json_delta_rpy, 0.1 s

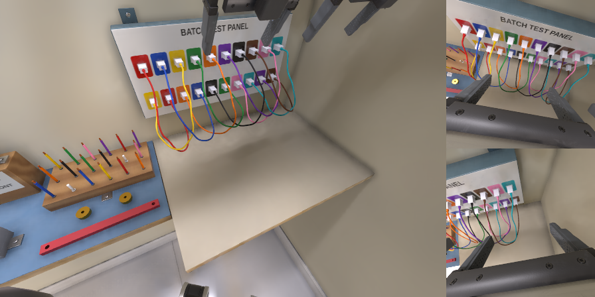R 575 -145 311, 44 28 -86, 55 -84 1, 110. L 472 39 309, 45 29 -84, 55 -84 0, 110. Base. Head 9 46. Camera 120 12 395, 69 11 -71, 15 -99 0

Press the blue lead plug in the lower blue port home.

{"right": {"position": {"x": -1.2, "y": 0.2, "z": 0.5}}, "left": {"position": {"x": -4.0, "y": 1.3, "z": 1.0}, "rotation": {"roll": 0.0, "pitch": 0.2, "yaw": 0.1}}}
